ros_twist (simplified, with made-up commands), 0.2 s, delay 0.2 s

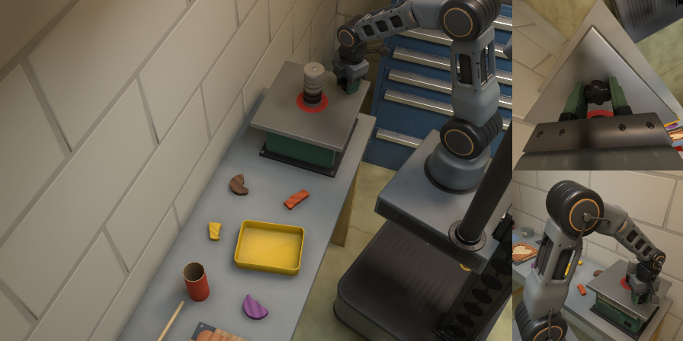R 432 -30 181, 0 0 -100, -94 34 0, 36. Camera -132 1011 1287, 41 -45 -79, -77 -64 -4

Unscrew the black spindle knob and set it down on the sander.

twist: {linear: {x: 0.000, y: 0.000, z: 0.000}, angular: {x: 0.00, y: 0.00, z: 0.00}}
gripper: {position: 0.054}
